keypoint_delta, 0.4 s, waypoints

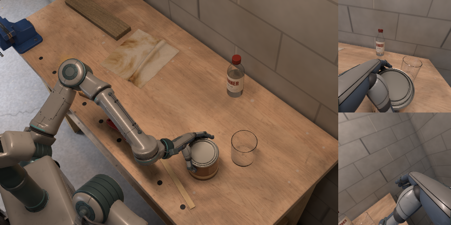R 84 1003 288, 15 30 94, 98 -15 -11, 93, tips 15 -10 122, 21 103 119, 4 105 123, -13 105 119, -28 101 98. L -5 1157 615, 66 70 -28, -39 1 -92, 93, tips -6 10 115, 21 -115 112, 3 -103 121, -15 -103 118, -29 -112 91. Camera 1253, -9 82 56, 99 11 0

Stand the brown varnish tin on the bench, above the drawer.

R500500500 L500504499500501505496501497t496480501i500499500m501524500r502523503l500500500
